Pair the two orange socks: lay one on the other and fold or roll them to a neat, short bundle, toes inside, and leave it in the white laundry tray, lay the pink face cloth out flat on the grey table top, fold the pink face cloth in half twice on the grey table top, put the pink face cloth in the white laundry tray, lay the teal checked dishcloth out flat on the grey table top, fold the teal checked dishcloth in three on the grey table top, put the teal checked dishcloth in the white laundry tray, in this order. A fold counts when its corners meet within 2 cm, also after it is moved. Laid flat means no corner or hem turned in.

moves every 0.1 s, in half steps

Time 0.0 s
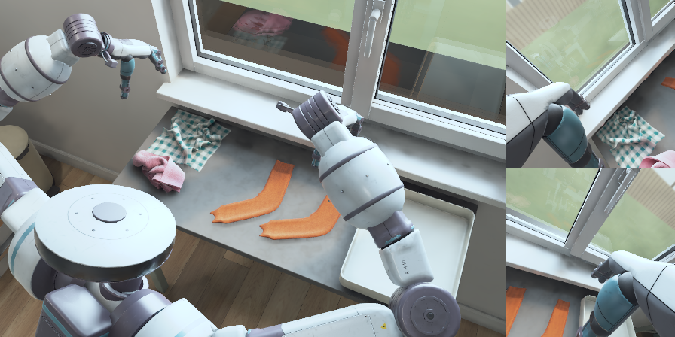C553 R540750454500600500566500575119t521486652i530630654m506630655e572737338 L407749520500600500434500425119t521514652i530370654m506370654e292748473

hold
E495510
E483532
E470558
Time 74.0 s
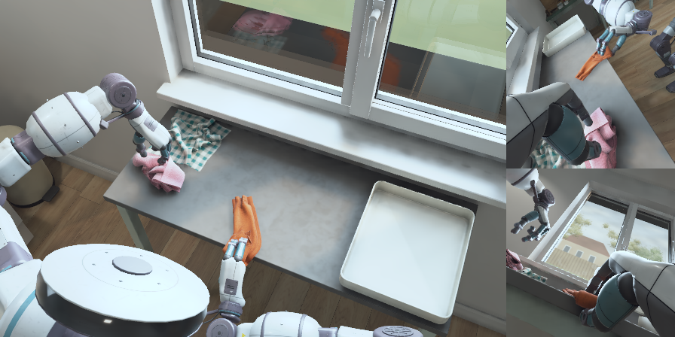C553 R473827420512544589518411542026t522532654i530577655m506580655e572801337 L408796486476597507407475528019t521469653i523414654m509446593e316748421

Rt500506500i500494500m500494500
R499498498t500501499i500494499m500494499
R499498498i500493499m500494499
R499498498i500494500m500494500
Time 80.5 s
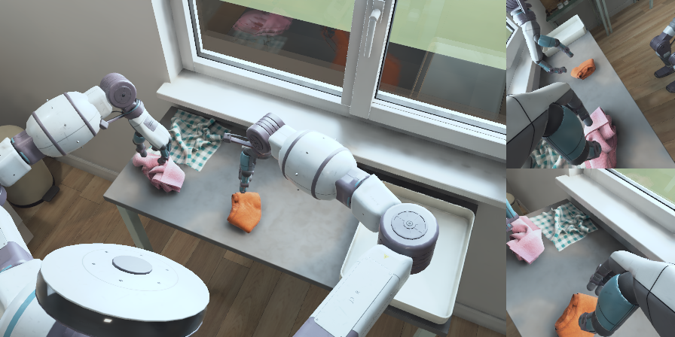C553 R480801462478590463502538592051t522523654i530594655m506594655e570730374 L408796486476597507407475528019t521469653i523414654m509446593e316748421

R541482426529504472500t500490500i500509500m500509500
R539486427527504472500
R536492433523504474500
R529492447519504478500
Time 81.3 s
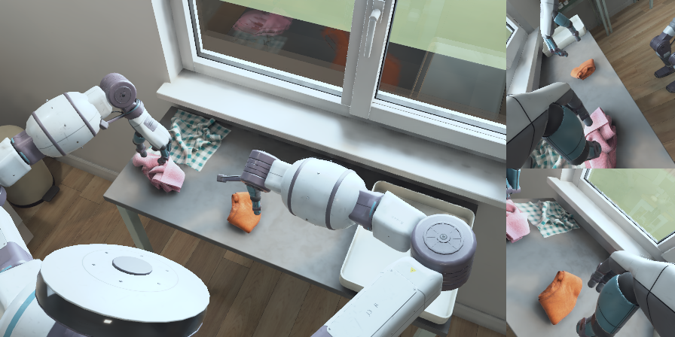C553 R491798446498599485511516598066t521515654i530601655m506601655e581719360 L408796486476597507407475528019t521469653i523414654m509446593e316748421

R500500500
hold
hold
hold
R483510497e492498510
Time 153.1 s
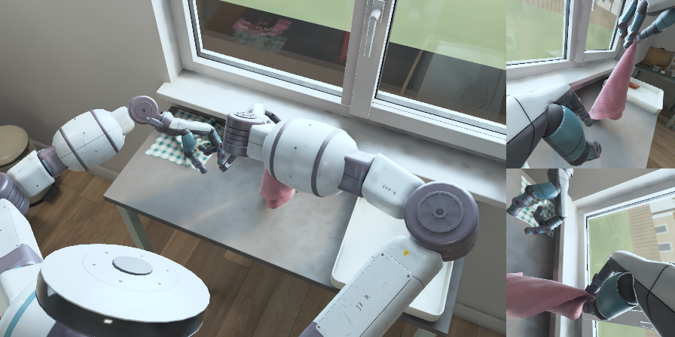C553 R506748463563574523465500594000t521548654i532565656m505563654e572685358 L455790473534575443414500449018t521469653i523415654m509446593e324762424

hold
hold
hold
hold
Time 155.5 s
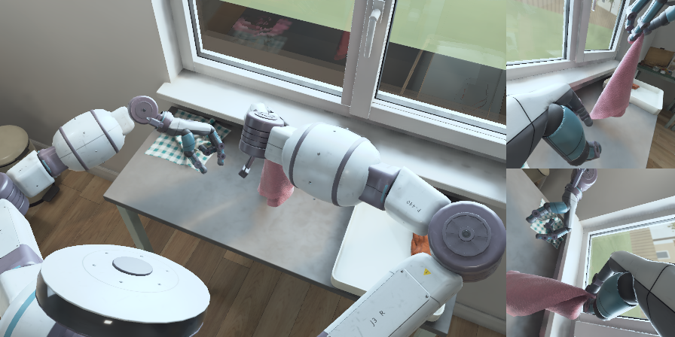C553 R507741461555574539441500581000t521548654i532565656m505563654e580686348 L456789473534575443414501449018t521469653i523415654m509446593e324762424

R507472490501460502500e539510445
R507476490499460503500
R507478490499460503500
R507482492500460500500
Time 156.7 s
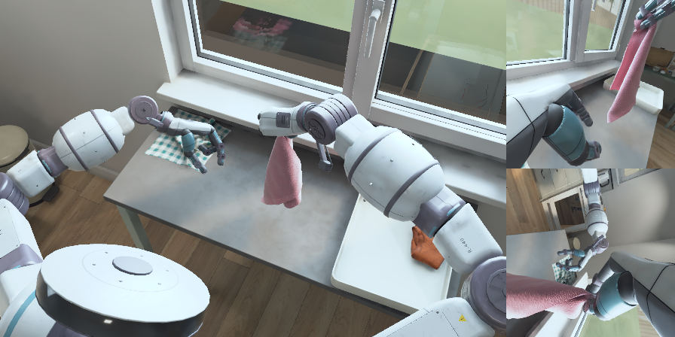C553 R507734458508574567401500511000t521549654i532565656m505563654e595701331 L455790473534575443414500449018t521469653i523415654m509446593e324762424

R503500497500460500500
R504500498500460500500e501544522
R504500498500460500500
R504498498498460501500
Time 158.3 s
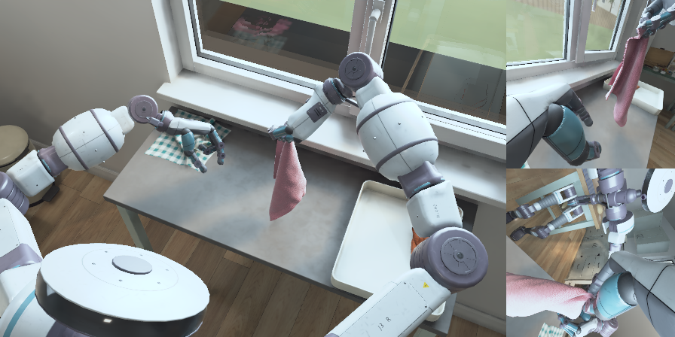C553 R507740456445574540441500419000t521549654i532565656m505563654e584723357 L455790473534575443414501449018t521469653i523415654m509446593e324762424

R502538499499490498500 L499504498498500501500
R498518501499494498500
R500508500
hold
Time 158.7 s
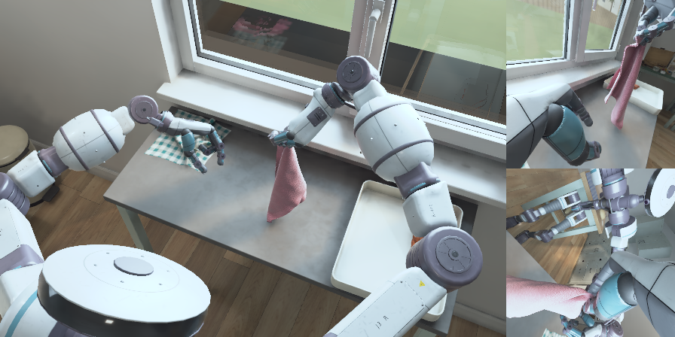C553 R507744456444574537444500417000t521549654i532565656m505563654e583725359 L455790473534574443414500449018t521469653i523415654m509446593e324763424

hold
hold
hold
hold
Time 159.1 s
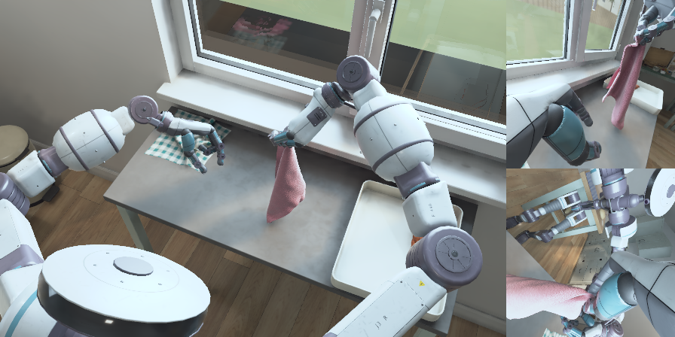C553 R507744456444574537444500417000t521549654i532565656m505563654e583725359 L455790473534574443414500449018t521469653i523415654m509446593e324763424

hold
hold
hold
hold
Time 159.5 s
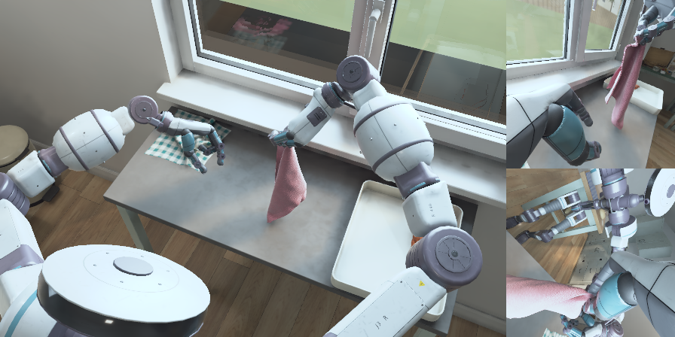C553 R507744456444574537444500417000t521549654i532565656m505563654e583725359 L455790473534574443414500449018t521469653i523415654m509446593e324763424

hold
hold
hold
hold
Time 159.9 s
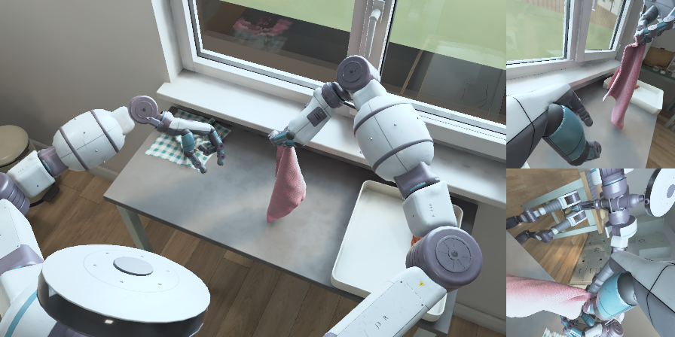C553 R507744456444574537444500417000t521549654i532565656m505563654e583725359 L455790473534574443414500449018t521469653i523415654m509446593e324763424

hold
hold
hold
hold
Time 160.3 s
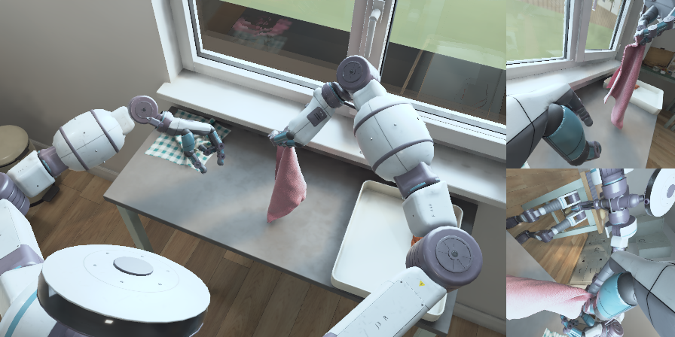C553 R507744456444574537444500417000t521549654i532565656m505563654e583725359 L455790473534574443414500449018t521469653i523415654m509446593e324763424

hold
hold
hold
hold
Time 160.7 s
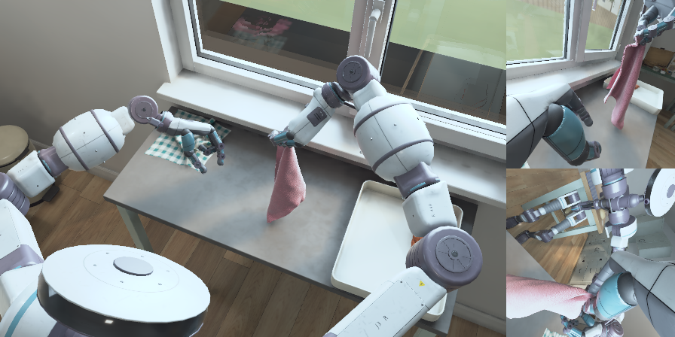C553 R507744456444574537444500417000t521549654i532565656m505563654e583725359 L455790473534574443414500449018t521469653i523415654m509446593e324763424

hold
hold
hold
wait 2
L524496504499496498500t500497500i500502500
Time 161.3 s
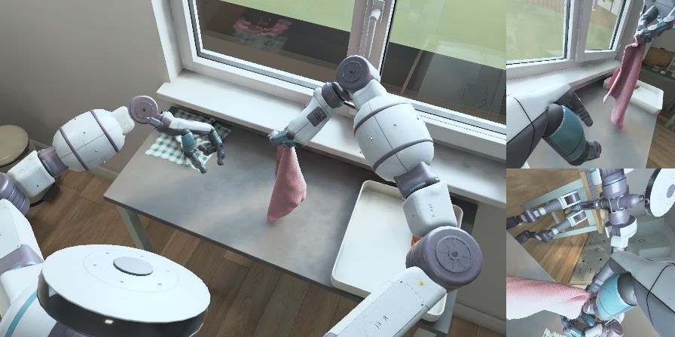C553 R507744456444574537444500417000t521549654i532565656m505563654e583725359 L456790473534574443414500449018t521469653i523415654m509446593e324763424

L550490508497492499500t500498500i500501500e531500519
L574486513497488497500t500493499i500506499m500500498e543502527
L584484517497486497500t500499500i500501500m499500500e548502529
L589486517496484495500t500497500i500503500e553506531
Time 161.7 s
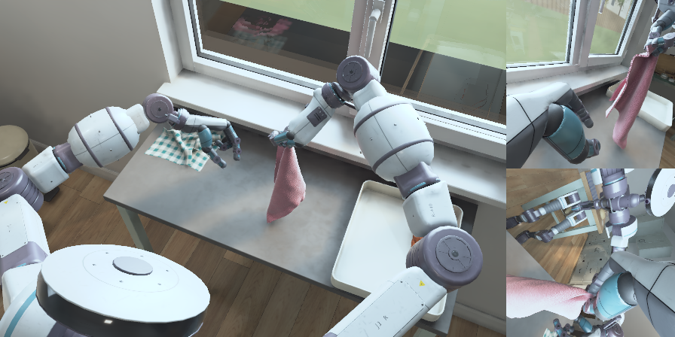C553 R507744456444574537444500417000t521549654i532565656m505563654e583725359 L471787476540572443419500442012t522465653i523418654m508446592e332763429

L591482516496484495500t501492499i501507499m500500497
L591484516496484495500t500501500i500499500m500500501
L591484516496484495500
L591482516496484495500
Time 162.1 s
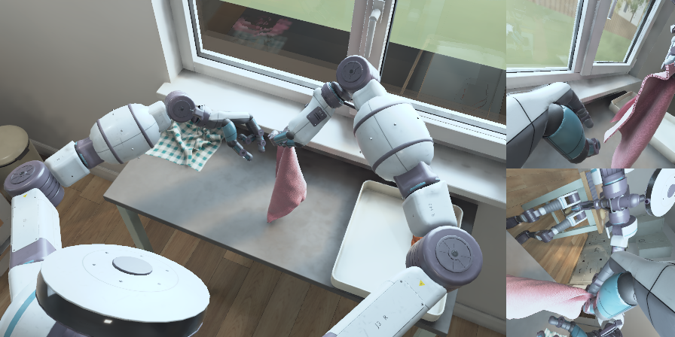C553 R507744456444574537444500417000t521549654i532565656m505563654e583725359 L489783480548569446425500434012t522465653i523418654m508446593e344765435

L587484513497486497500
L572492503498488496500e546496519
L554500493499492498500e532498512
L540508482e519500507
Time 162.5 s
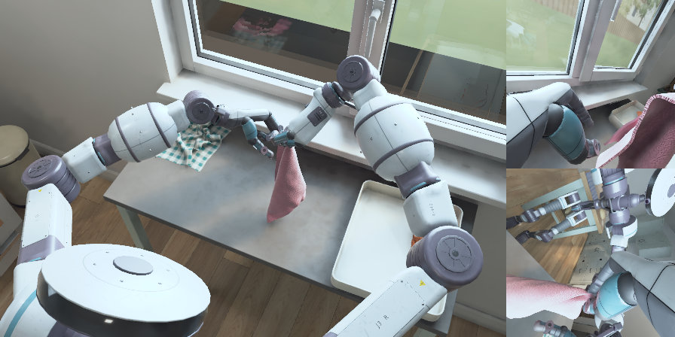C553 R507744456444574537444500417000t521549654i532565656m505563654e583725359 L503782480552567448430500429014t521466653i523418654m508446593e354765439

L535512475
L532514474
L532512474
L530514473
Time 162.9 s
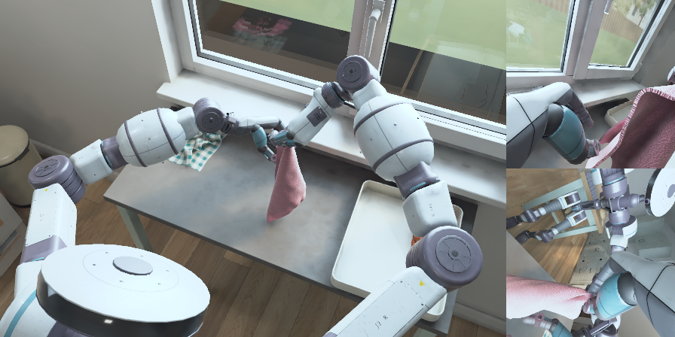C553 R507744456444574537444500417000t521549654i532565656m505563654e583725359 L510784475553567448430500429014t521466653i523418654m508446593e358766440

L530512473
L527514477
L524512480
L521512484
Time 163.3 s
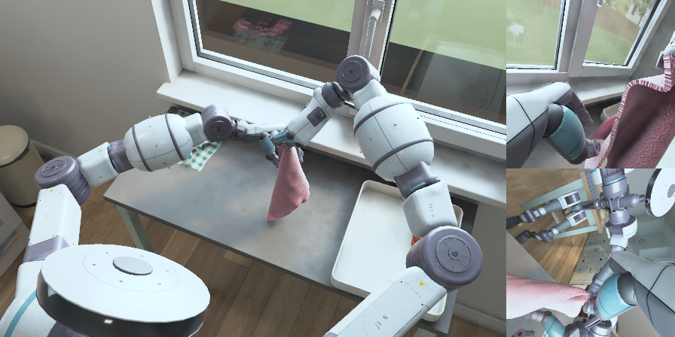C553 R507744456444574537444500417000t521549654i532565656m505563654e583725359 L515787470553567448430500429014t521466653i523418654m508446593e361767440

L519510485e510500502
L513506490e505498502
Le503498501
L500500500
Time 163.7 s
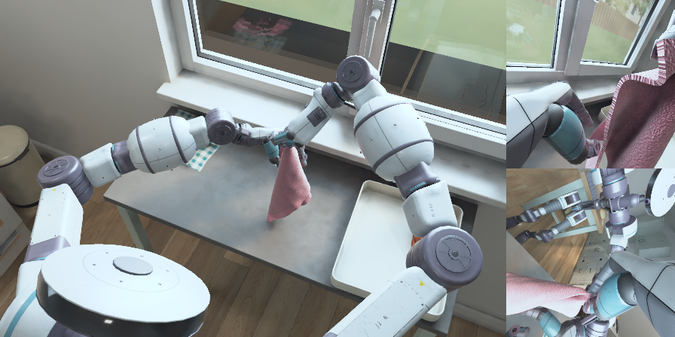C553 R507744456444574537444500417000t521549654i532565656m505563654e583725359 L518788468553567448430500429014t521466653i523418654m508446593e362767441

hold
hold
hold
hold
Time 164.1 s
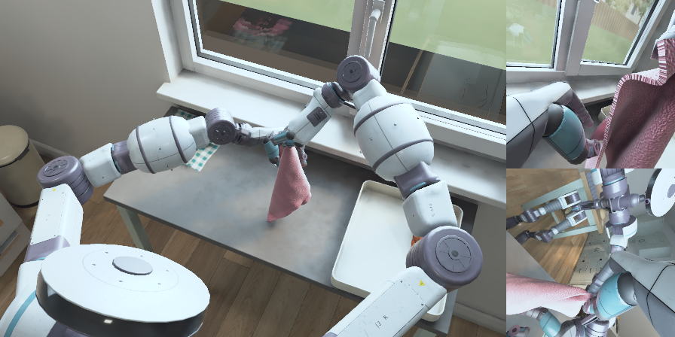C553 R507744456444574537444500417000t521549654i532565656m505563654e583725359 L518788468553567448430500429014t521466653i523418654m508446593e362768441

hold
hold
hold
hold
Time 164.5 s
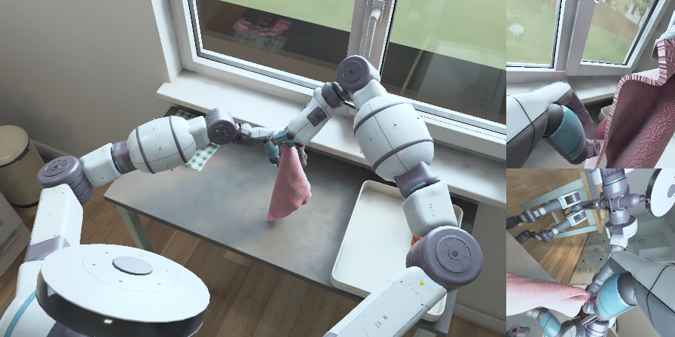C553 R507744456444574537444500417000t521549654i532565656m505563654e583725359 L518788468553567448430500429014t521466653i523418654m508446593e362768441

hold
hold
hold
hold
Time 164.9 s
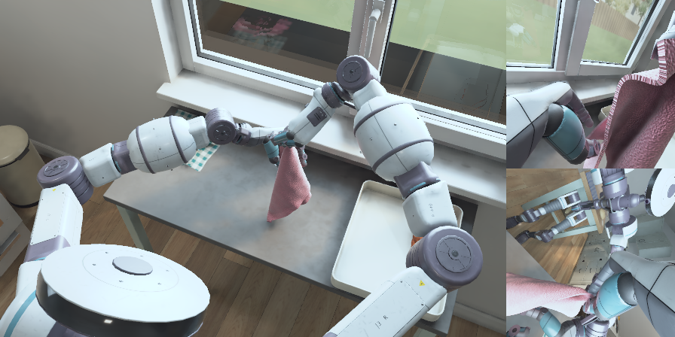C553 R507744456444574537444500417000t521549654i532565656m505563654e583725359 L518788468553567448430500429014t521466653i523418654m508446593e362768441

hold
hold
hold
hold
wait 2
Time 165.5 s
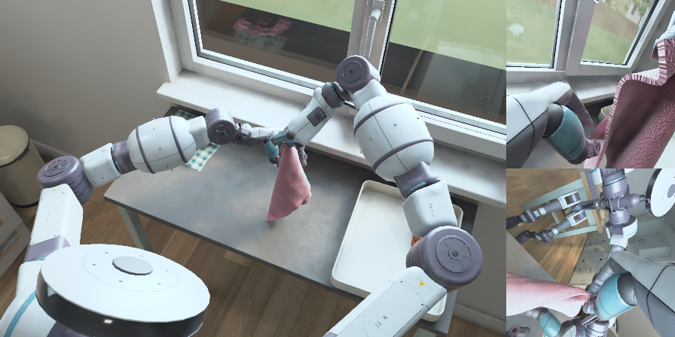C553 R507744456444574537444500417000t521549654i532565656m505563654e583725359 L518788468553567448430500429014t521466653i523418654m508446593e362768441

hold
hold
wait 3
L508500499500506500500t500499500
L514500498499514498500t500496501i500503501
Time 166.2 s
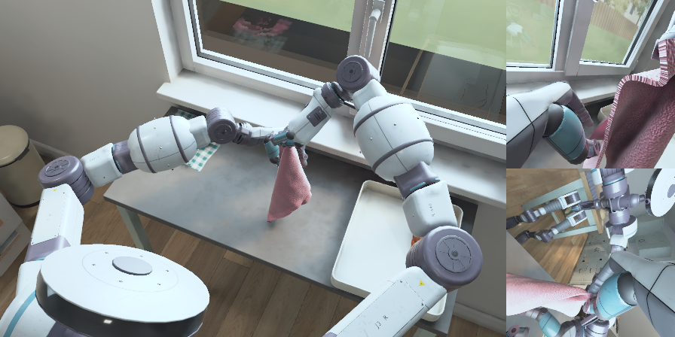C553 R507743456444574537444500417000t521549654i532565656m505563654e583725359 L518788468551567447428500431013t521465653i523418654m508446593e363768441

L519502498499520498500
L517502499500520500500i500504500
L517502499500520500500t500497499i500504499
L515500500500518500500t500499500i500502500
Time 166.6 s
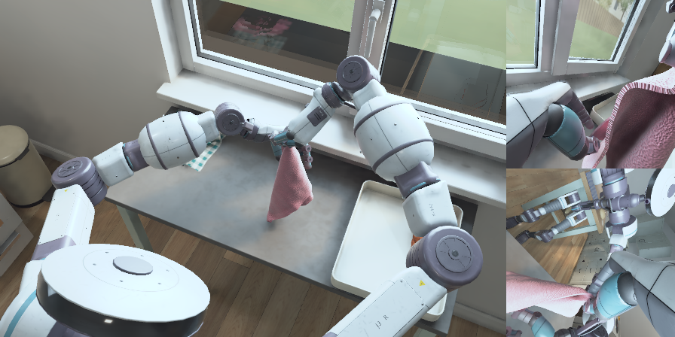C553 R507744456444574537444500417000t521549654i532565656m505563654e583725359 L522788468544567439419500442006t522461653i523422655m508446593e371770442

L510502498500512500500
hold
hold
hold
hold
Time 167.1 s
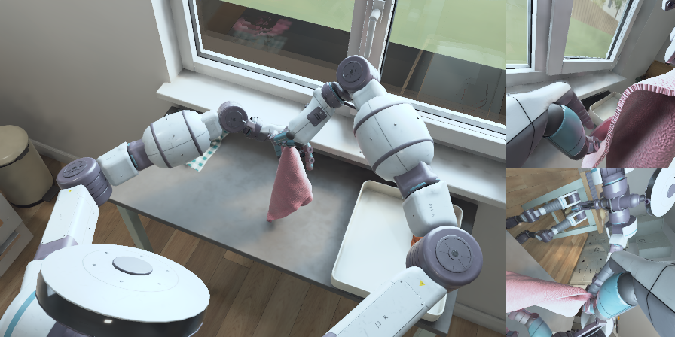C553 R507743456444574537444500417000t521549654i532565656m505563654e583725359 L522788467541567438417500445007t522461654i523422655m508446593e374771442

hold
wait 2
Lt500499500i500501500
L505502502503510501500e517494503
L511504504505518502500
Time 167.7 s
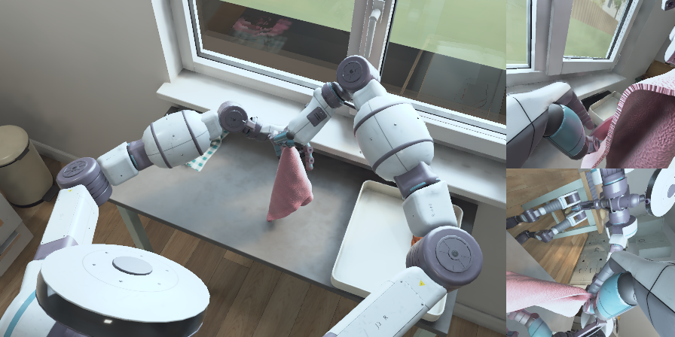C553 R507743456444574537444500417000t521549654i532565656m505563654e583725359 L522789467540567438416500446006t522461654i523423655m508446593e375771442

L516506506505524502500
L515508504503524503500
L511504504
hold
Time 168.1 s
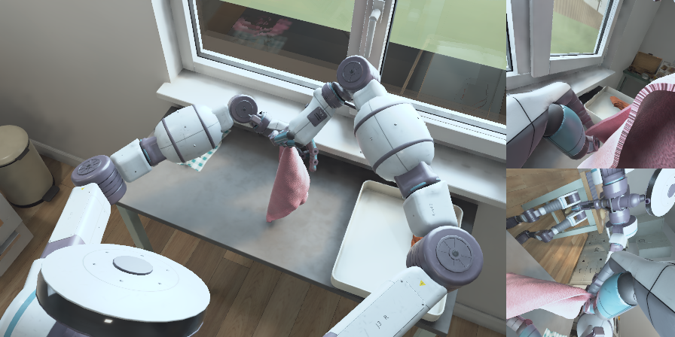C553 R507744457444574537444500417000t521549654i532565656m505563654e583725359 L525790468530569434409500459005t522460654i523423655m508446593e384770443

hold
hold
hold
L500500500500502500500
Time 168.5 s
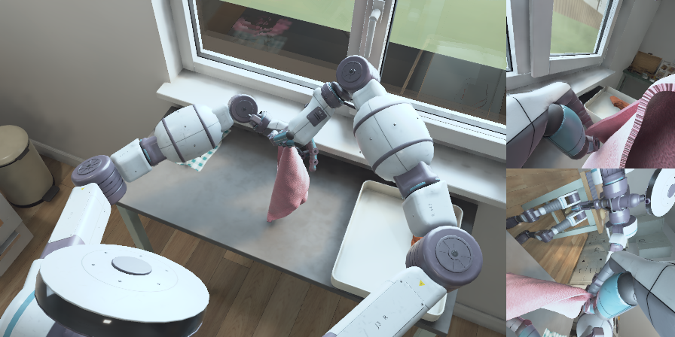C553 R507743456444574537444500417000t521549654i532565656m505563654e583725359 L525790468530569434409500459005t522460654i523423655m508446593e384770443

L500500500
hold
hold
hold
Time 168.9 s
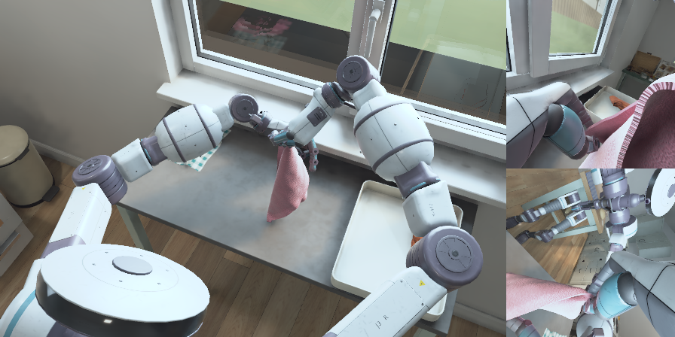C553 R507744456444574537444500417000t521549654i532565656m505563654e583725359 L525790468529569434408500460005t522460654i523423655m508446593e384770443

hold
hold
hold
hold
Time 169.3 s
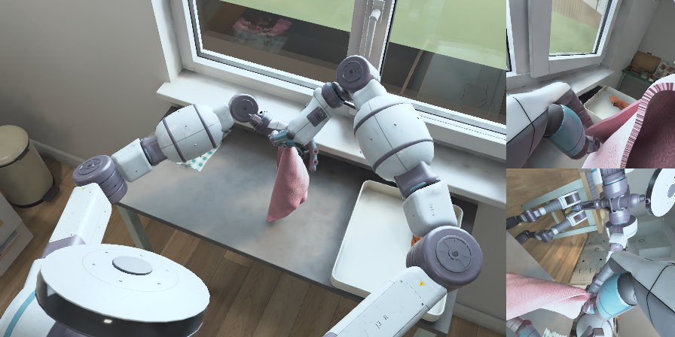C553 R507744456444574537444500417000t521549654i532565656m505563654e583725359 L525790468529569434408500460005t522460654i523423655m508446593e384770443

hold
hold
hold
hold
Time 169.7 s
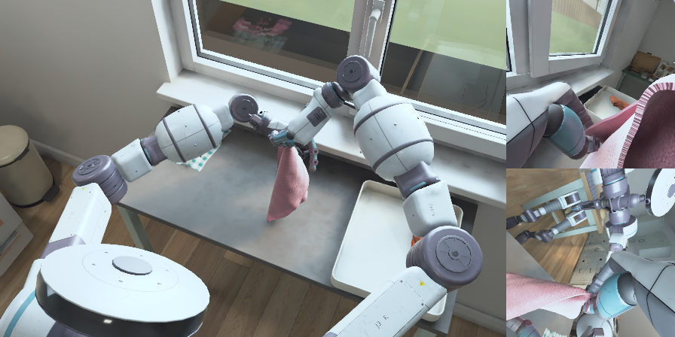C553 R507744456444574537444500417000t521549654i532565656m505563654e583725359 L525790468529569434408500460005t522460654i523423655m508446593e384770443

hold
hold
hold
hold
